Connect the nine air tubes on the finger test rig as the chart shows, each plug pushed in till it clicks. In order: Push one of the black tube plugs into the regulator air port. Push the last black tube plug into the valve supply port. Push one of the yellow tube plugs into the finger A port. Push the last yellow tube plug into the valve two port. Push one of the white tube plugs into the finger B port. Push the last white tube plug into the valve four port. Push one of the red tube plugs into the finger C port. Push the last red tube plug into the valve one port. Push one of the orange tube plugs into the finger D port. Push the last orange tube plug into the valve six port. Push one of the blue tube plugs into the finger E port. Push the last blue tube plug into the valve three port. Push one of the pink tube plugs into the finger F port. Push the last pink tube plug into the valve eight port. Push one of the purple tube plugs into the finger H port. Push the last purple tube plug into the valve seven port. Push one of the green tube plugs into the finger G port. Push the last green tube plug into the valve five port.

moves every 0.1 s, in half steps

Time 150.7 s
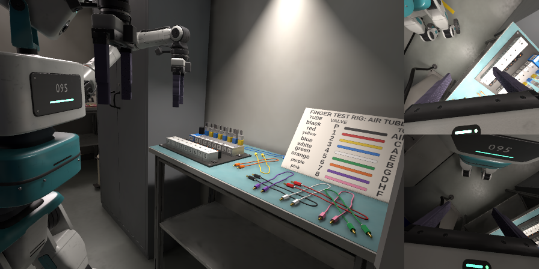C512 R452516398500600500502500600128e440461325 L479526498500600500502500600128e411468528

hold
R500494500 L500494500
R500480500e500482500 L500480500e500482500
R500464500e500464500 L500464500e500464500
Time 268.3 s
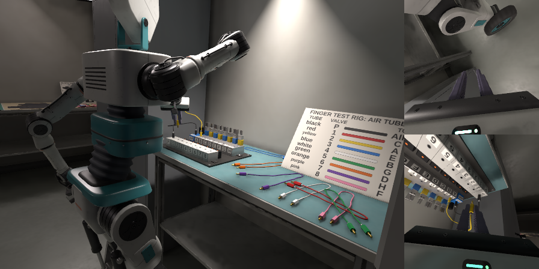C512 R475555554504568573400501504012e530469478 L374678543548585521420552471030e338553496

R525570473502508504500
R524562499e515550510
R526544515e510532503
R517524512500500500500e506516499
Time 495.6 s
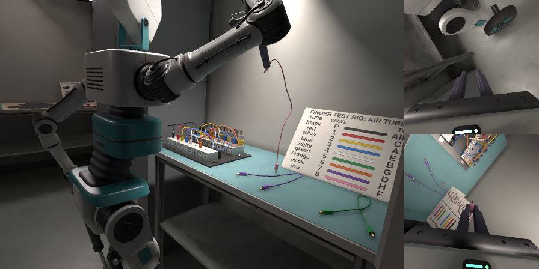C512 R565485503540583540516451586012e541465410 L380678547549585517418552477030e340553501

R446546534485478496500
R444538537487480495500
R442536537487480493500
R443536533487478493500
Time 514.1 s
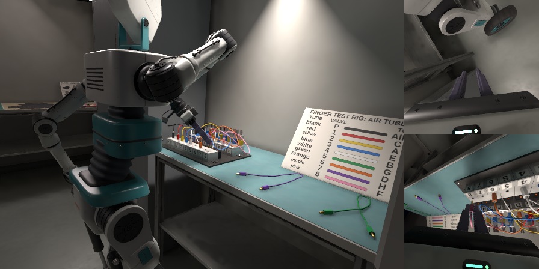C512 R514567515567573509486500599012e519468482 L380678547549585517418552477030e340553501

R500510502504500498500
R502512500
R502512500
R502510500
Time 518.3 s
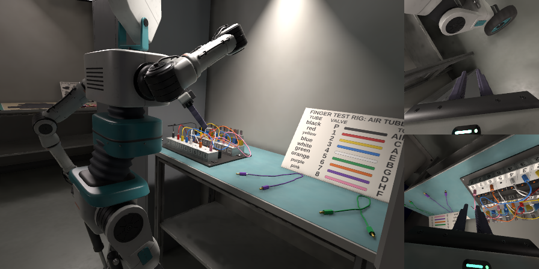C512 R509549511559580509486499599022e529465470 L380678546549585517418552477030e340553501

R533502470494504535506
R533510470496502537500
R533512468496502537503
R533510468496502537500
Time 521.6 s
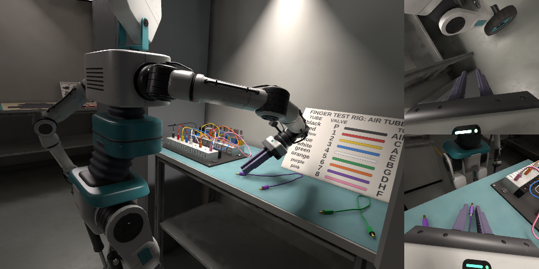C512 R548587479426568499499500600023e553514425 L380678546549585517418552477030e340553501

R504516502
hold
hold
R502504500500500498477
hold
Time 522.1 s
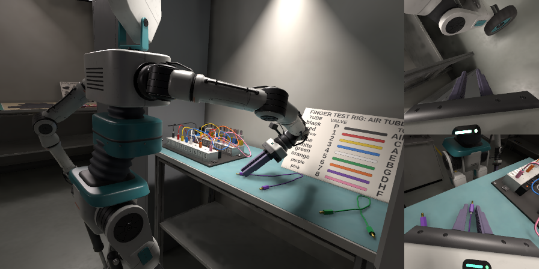C512 R548589479427568499499500600024e553515426 L380678547549585517418552477030e340553501

hold
hold
R500504500
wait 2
R502464496499502494500
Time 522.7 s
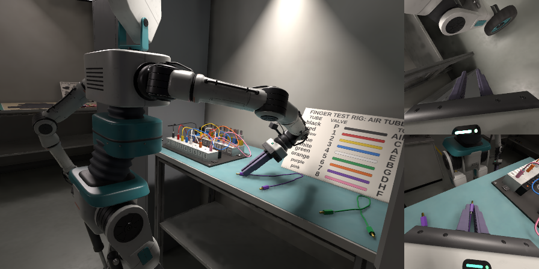C512 R548589479427568499499500600012e553515426 L380678547549585517418552477030e340553501

R503422490499504490500
R502400484499504492500
R502398480500504496500
R503396475500506498500e491456455
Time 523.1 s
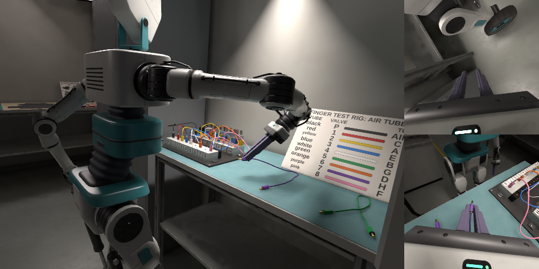C512 R549569476432573501502500600012e553505415 L380678547549585517418552477030e340553501

R503394473500508498500e489456455
R503394475504510496500e484460451
R505396477507512491500
R505398477513514488500
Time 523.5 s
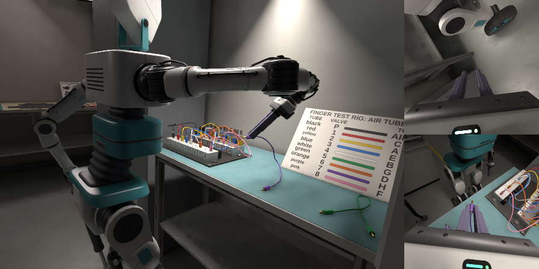C512 R550546470436577509510497599012e549496403 L380678547549585517418552477030e340553501

R508398479516518484500
R508398481518522484500
R508398481520522484500
R508400483522524483500
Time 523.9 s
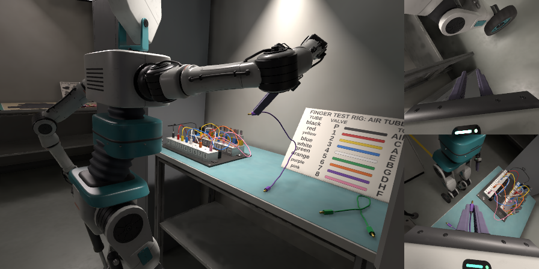C512 R552523466450581529524481595012e543493389 L380678547549585517418552477030e340553501

R510400483522526485500
R508398483523526487500
R508396485523524489500
R507394491525522491500
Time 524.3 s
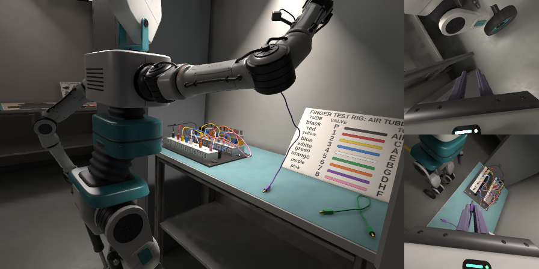C512 R554500462467579552539461583012e538493382 L380678547549585517418552477030e340553501

R504390498525522491500e489484489
R504388502527522491500e491480493
R503388506529520491500e494482497
R505394507529520493500
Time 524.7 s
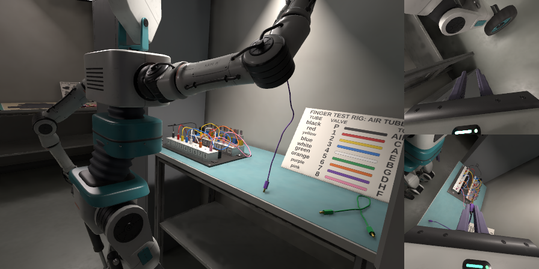C512 R555475462482568571548443566012e536490380 L380678547549585517418552477030e340553501

R505404507529518493500
R502442504520510496500
hold
R502498500
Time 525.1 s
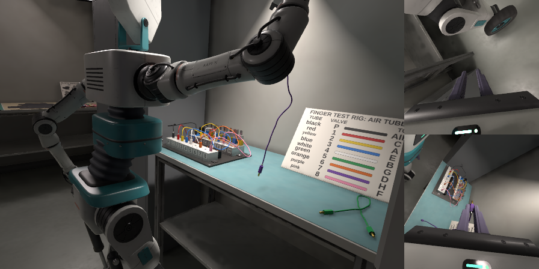C512 R555462463491557582552433553012e535488380 L380678547549585517418552477030e340553501

hold
hold
hold
hold
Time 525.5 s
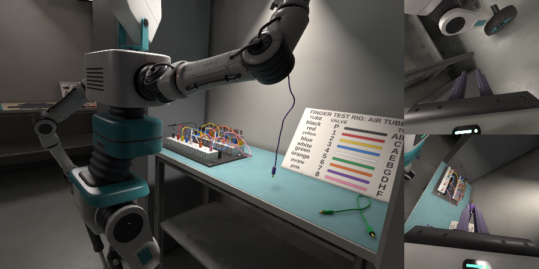C512 R555462463490557582552433553012e535488380 L380678547549585517418552477030e340553501

hold
hold
hold
hold
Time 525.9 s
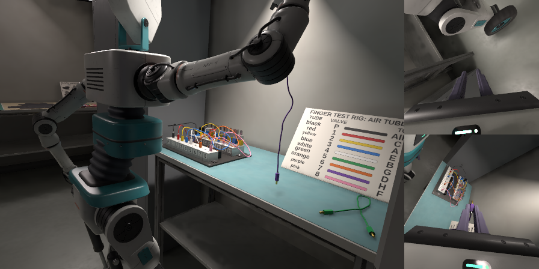C512 R555462463490557581552433553012e535488380 L380678547549585517418552477030e340553501

hold
hold
hold
hold
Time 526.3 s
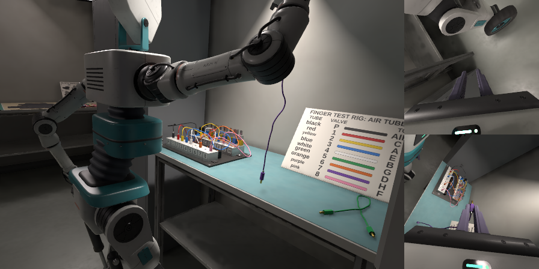C512 R555462463490557581552433553012e535488380 L380678547549585517418552477030e340553501

hold
hold
hold
hold
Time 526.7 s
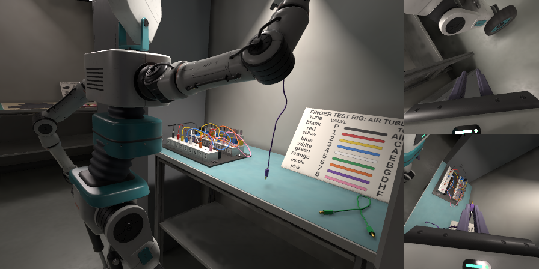C512 R555462463490557581552433553012e535488380 L380678547549585517418552477030e340553501

hold
hold
hold
hold
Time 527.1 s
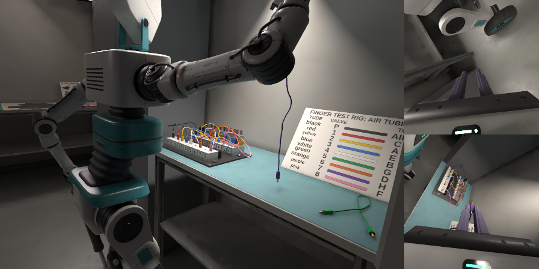C512 R555462463490557581552433553012e535488380 L380678547549585517418552477030e340553501

hold
hold
hold
hold
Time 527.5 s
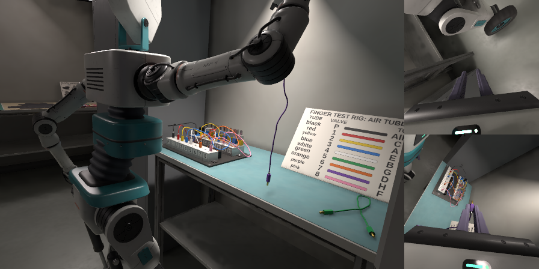C512 R555462463490557581552433553012e535488380 L380678547549585517418552477030e340553501

hold
hold
hold
hold
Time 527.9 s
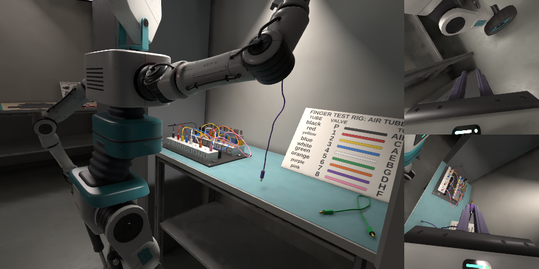C512 R555462463490557581552433553012e535488380 L380678547549585517418552477030e340553501

hold
hold
hold
hold
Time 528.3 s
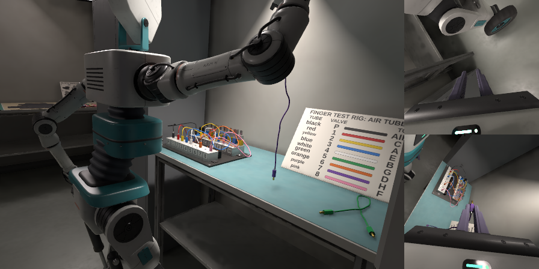C512 R555462463490557581552433553012e535488380 L380678547549585517418552477030e340553501

hold
hold
hold
hold
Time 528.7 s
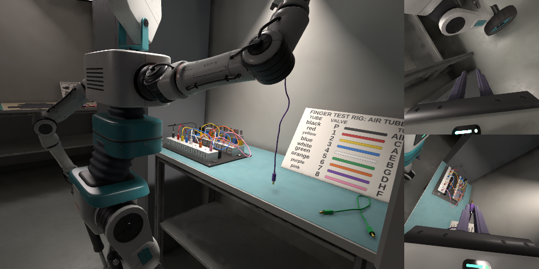C512 R555462463490557581552433553012e535488380 L380678547549585517418552477030e340553501

hold
hold
hold
hold
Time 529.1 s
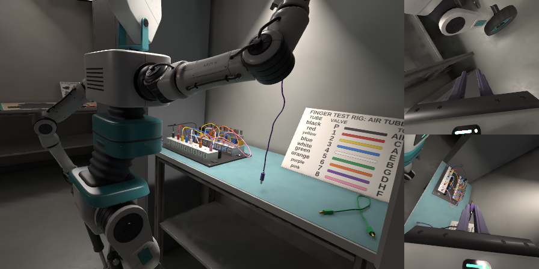C512 R555462463490557581552433553012e535488380 L380678547549585517418552477030e340553501

hold
hold
hold
hold
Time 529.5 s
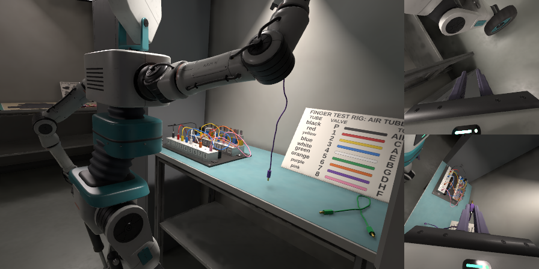C512 R555462463490557581552433553012e535488380 L380678547549585517418552477030e340553501

hold
hold
hold
hold
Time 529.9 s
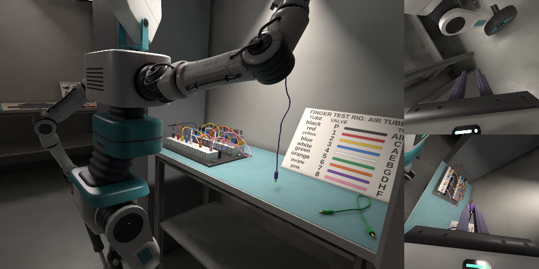C512 R555462463490557581552433553012e535488380 L380678547549585517418552477030e340553501

hold
hold
hold
hold
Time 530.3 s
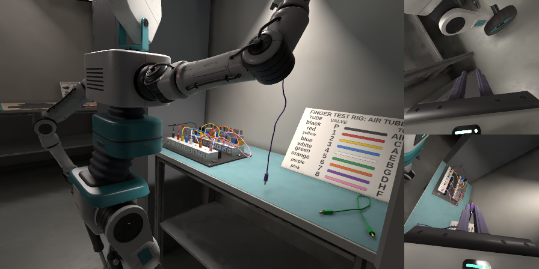C512 R555462463490557581552433553012e535488380 L380678547549585517418552477030e340553501

hold
hold
hold
hold
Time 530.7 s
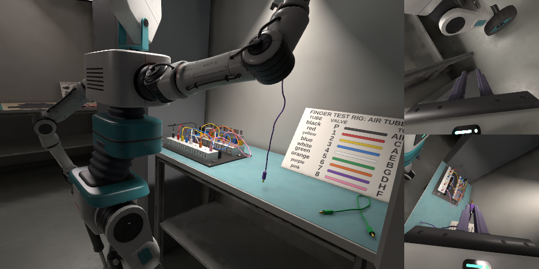C512 R555462463490557581552433553012e535488380 L380678547549585517418552477030e340553501

hold
hold
hold
hold
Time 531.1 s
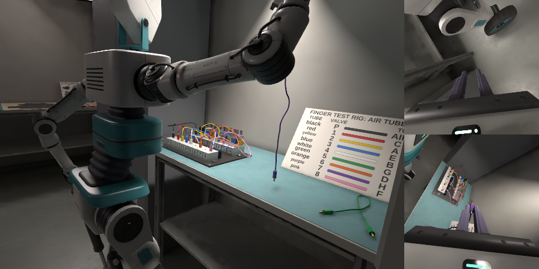C512 R555462463490557581552433553012e535488380 L380678547549585517418552477030e340553501

hold
hold
hold
hold
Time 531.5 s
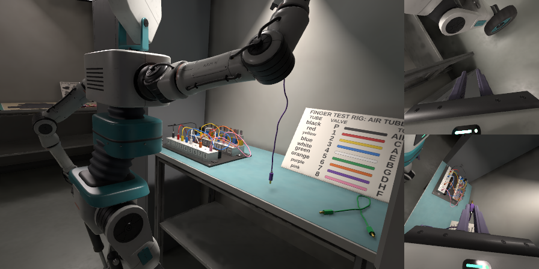C512 R555462463490557581552433553012e535488380 L380678547549585517418552477030e340553501

hold
hold
hold
hold
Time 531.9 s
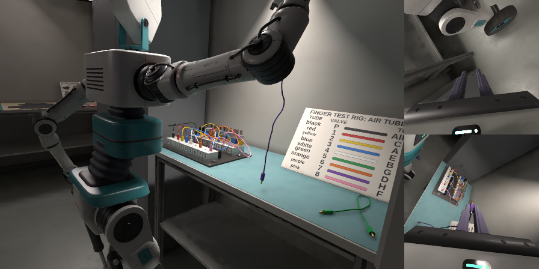C512 R555462463490557581552433553012e535488380 L380678547549585517418552477030e340553501

hold
hold
hold
hold
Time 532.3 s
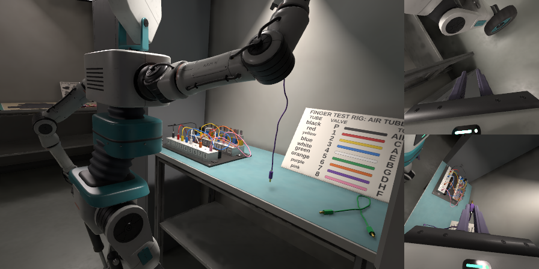C512 R555462463490557581552433553012e535488380 L380678547549585517418552477030e340553501

hold
hold
hold
hold
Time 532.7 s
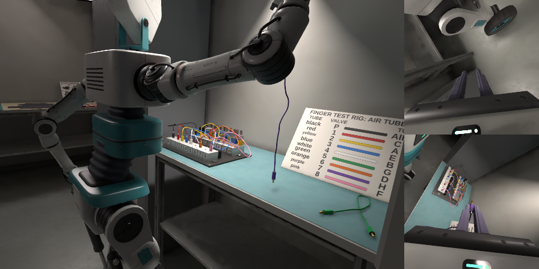C512 R555462463490557581552433553012e535488380 L380678547549585517418552477030e340553501

hold
hold
hold
hold
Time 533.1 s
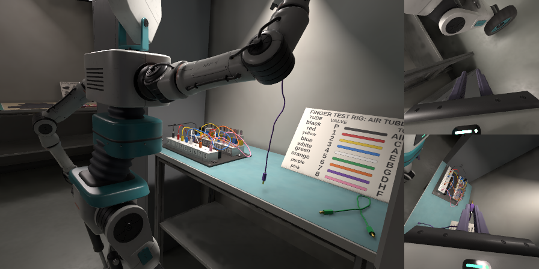C512 R555462463490557581552433553012e535488380 L380678547549585517418552477030e340553501

hold
hold
hold
hold
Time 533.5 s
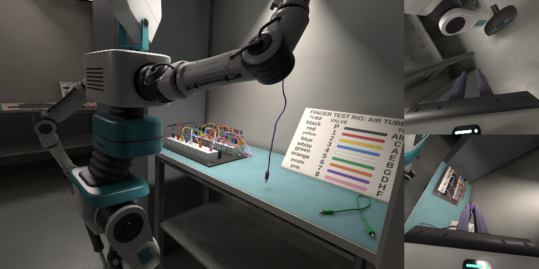C512 R555462463490557581552433553012e535488380 L380678547549585517418552477030e340553501

hold
hold
hold
hold
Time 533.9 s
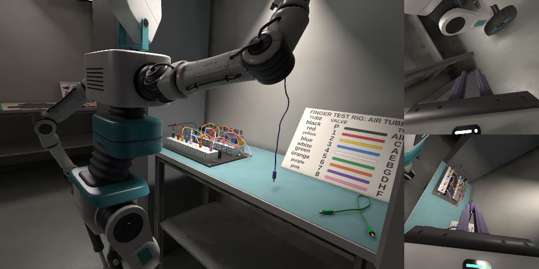C512 R555462463490557581552433553012e535488380 L380678547549585517418552477030e340553501

hold
hold
hold
hold
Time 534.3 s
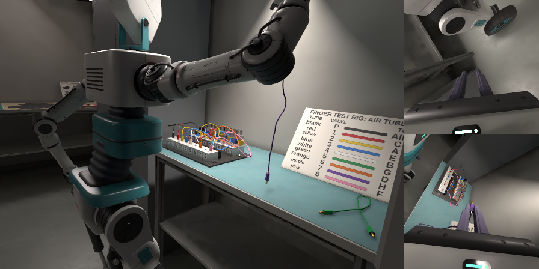C512 R555462463490557581552433553012e535488380 L380678547549585517418552477030e340553501

hold
hold
hold
hold
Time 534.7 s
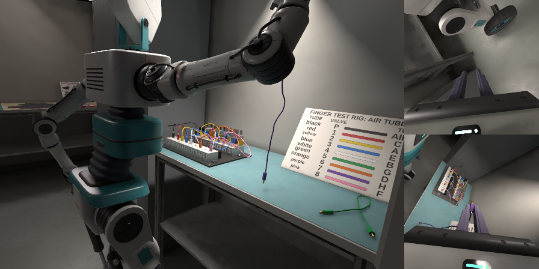C512 R555462463490557581552433553012e535488380 L380678547549585517418552477030e340553501

hold
hold
hold
hold
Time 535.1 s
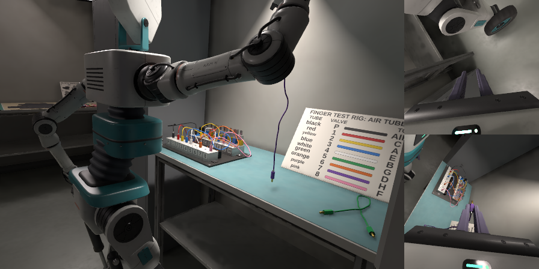C512 R555462463490557581552433553012e535488380 L380678547549585517418552477030e340553501

hold
hold
hold
hold
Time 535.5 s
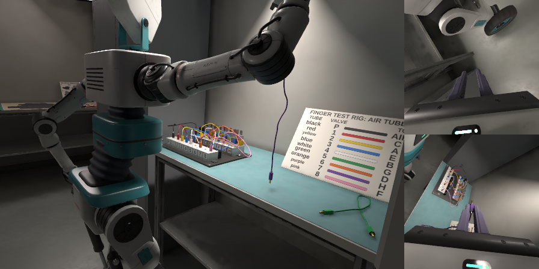C512 R555462463490557581552433553012e535488380 L380678547549585517418552477030e340553501

hold
hold
hold
hold
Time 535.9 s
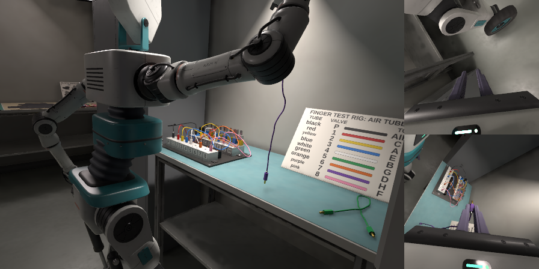C512 R555462463490557581552433553012e535488380 L380678547549585517418552477030e340553501

hold
hold
hold
hold
